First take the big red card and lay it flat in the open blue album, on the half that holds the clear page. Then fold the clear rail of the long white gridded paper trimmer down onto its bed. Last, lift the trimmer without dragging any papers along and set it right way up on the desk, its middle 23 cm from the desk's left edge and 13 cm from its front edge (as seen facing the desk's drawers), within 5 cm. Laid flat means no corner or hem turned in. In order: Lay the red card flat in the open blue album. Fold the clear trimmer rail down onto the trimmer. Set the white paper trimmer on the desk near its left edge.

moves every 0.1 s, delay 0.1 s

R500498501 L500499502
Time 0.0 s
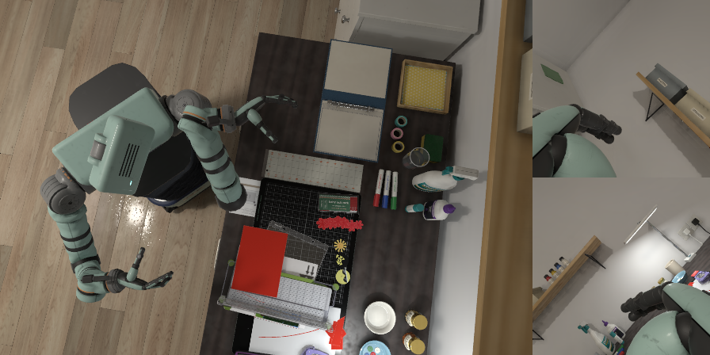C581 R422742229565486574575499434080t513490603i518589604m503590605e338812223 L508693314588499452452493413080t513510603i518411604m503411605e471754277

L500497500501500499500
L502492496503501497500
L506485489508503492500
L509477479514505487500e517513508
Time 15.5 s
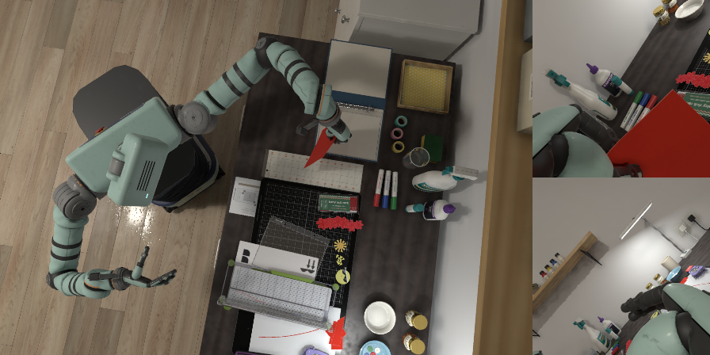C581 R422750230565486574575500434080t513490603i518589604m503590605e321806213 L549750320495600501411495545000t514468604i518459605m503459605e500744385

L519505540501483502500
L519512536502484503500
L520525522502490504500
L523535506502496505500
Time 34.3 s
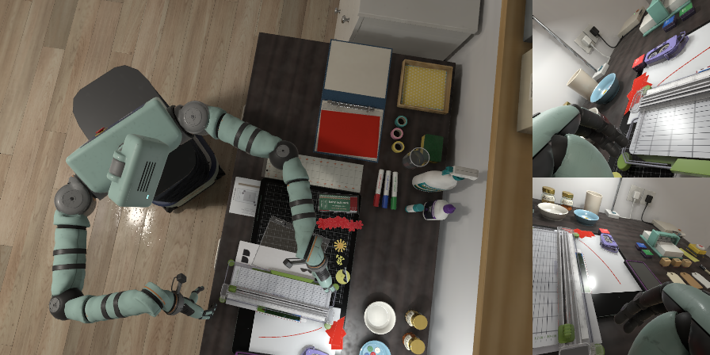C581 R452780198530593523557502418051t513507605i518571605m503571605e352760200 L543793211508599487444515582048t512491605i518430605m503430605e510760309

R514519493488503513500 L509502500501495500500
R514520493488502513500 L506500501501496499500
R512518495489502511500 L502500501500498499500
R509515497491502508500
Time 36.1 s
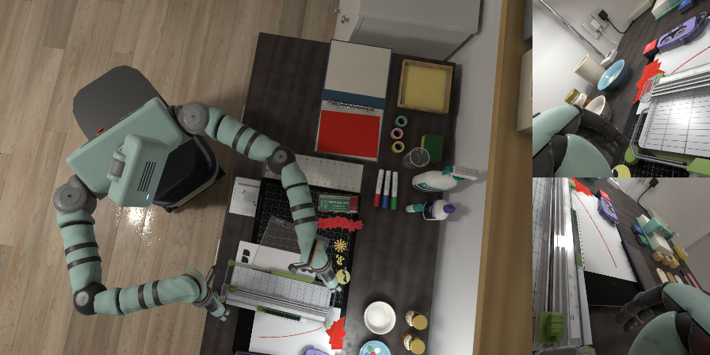C581 R460794192502600497553496415051t513507605i518571605m503571605e371755205 L547794210509599489438514577048t512491605i518430605m503430605e508761305

R499511502
R499514502
R499513501
R499510501
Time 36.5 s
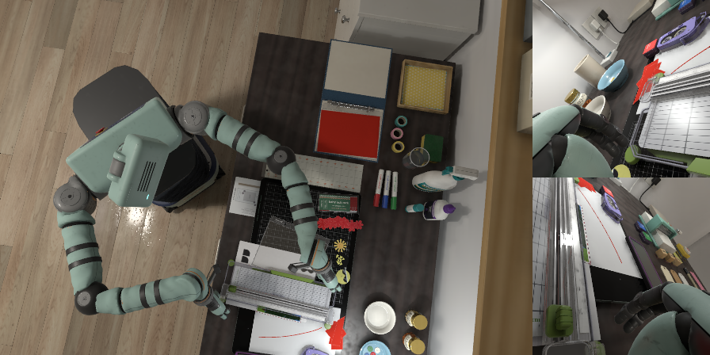C581 R460799193502600497553496415051t513507605i518571605m503571605e372757205 L547794210509599489438514577048t512491605i518430605m503430605e508761305

R499507501
R499505501
R499503500
hold
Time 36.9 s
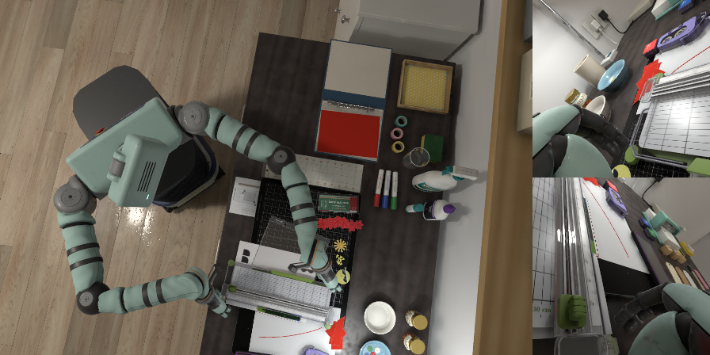C581 R460803193502600497553496415051t513507605i518571605m503571605e372759204 L547794210509599489438514577048t512491605i518430605m503430605e508761305

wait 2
Rt500504500i500495500m500495500
hold
R499499501m500495500
Rt500504500i500495500m500495500
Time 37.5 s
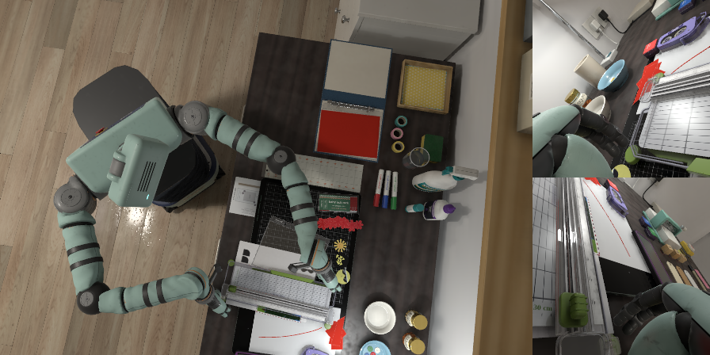C581 R460803193502600497553496415045t513510605i518567605m504568605e372759204 L547794210509599489438514577048t512491605i518430605m503430605e508761305

Rt500504500i500495500m500495500
Rt500504500i500495500m500495500
Rt500504500i500494500m500495500
Rt500505500i500494500m500495500
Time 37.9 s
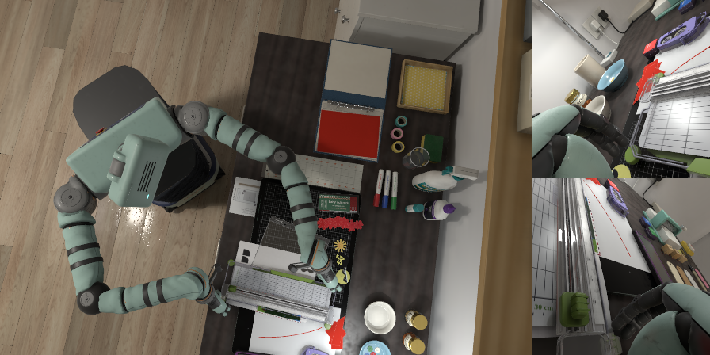C581 R460804193502600497553496415035t513514605i518562605m504562605e372759204 L547794210509599489438514577048t512491605i518430605m503430605e508761305

Rt500505500i500494500m500495500
Rt500505500i500494500m500495500
Rt500505500i500494500m500495500
Rt500506500i500494500m500495500
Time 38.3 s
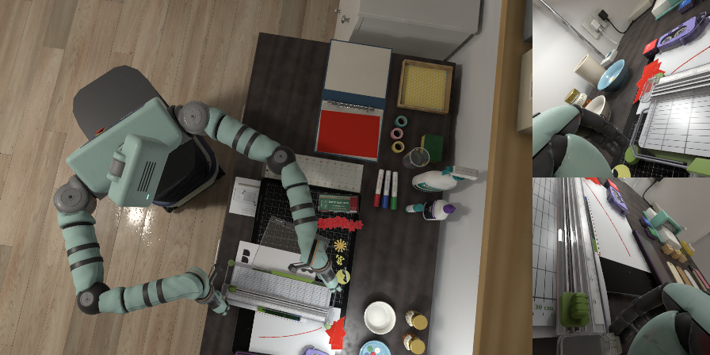C581 R460804193502600497553496415024t513519605i518555606m504556605e372759204 L547794210509599489438514577048t512491605i518430605m503430605e508761305

Rt500501499i500499499m500495500
Rm500495500
Rt501510498i500492498m500498499
R498498501t502525492i499482494m500494496
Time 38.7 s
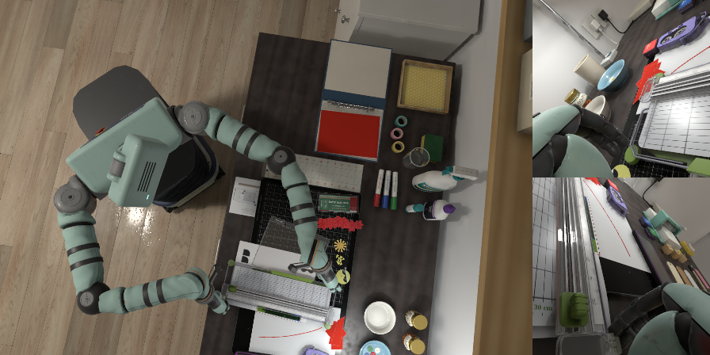C581 R460804192502600497553496415020t512520604i518554605m504551606e372759204 L547794210509599489438514577048t512491605i518430605m503430605e508761305

Rt503531488i499478491m500492495
Ri498479491
hold
Rt505531486i500477490m501491496
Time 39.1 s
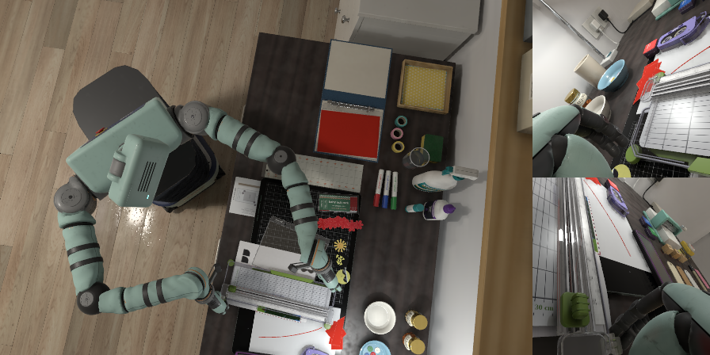C581 R460804193502600497553496415014t511524604i521551606m503550604e371760204 L547794210509599489438514577048t512491605i518430605m503430605e508761305

Rt505530487i493481491
Rt505533485i492479491m501489496
Rt506528488i497480491m501490496
Rt507532486i498476489m501488495
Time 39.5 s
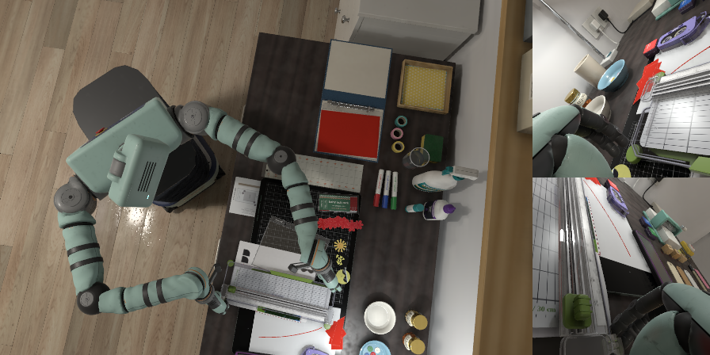C581 R460804193502600497553496415013t509525604i519551606m503551605e371759204 L547794210509599489438514577048t512491605i518430605m503430605e508761305

Rt506529488i496479490m501489495
Ri497479491
hold
hold
Rt507531486i498477489m502488495
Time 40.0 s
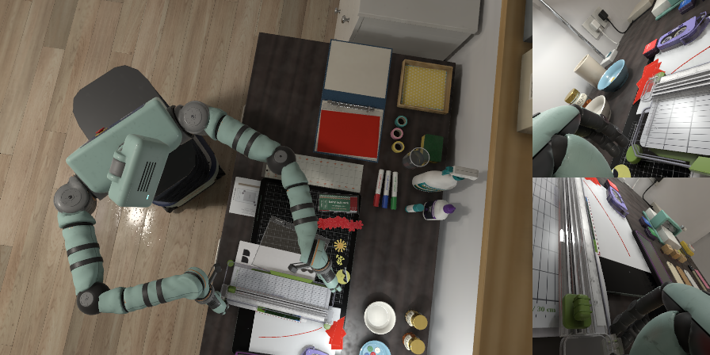C581 R460804193502600497553496415014t509524604i517551606m502551605e371760204 L547794210509599489438514577048t512491605i518430605m503430605e508761305

Rt508535484i499474488m502487495
Rt509538481i498472486m502486494
R499498501t507532486i497477489m501488495
Rt506530488i497478490
R499497501501500500500
R500495501
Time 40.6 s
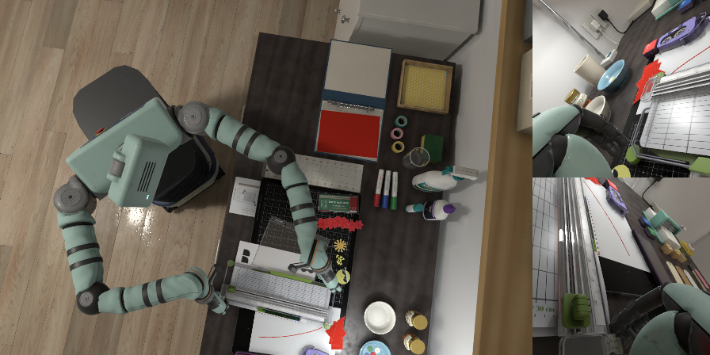C581 R460803193502600497553496415013t509525604i520550606m503551606e371759204 L547794210509599489438514577048t512491605i518430605m503430605e508761305

R500492501
R499490501t507533485i496477489m501487494e503502501
R497490503t507536483i496475488m501486494
R494492505t507535484
